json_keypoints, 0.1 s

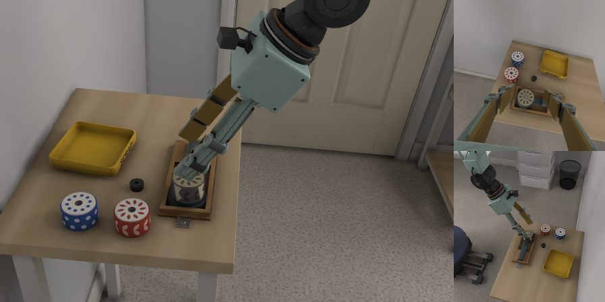R 846 -39 116, 53 -3 -85, 5 -100 7, 85. Camera 787 622 609, 0 -80 -60, -100 -5 7
{"arm": {"points": [782.0, -35.7, 217.8, 842.9, 13.1, 112.6, 848.3, -91.2, 119.4]}}

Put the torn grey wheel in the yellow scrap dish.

{"arm": {"points": [750.7, -32.4, 208.5, 826.9, 16.3, 113.9, 825.0, -88.4, 116.4]}}
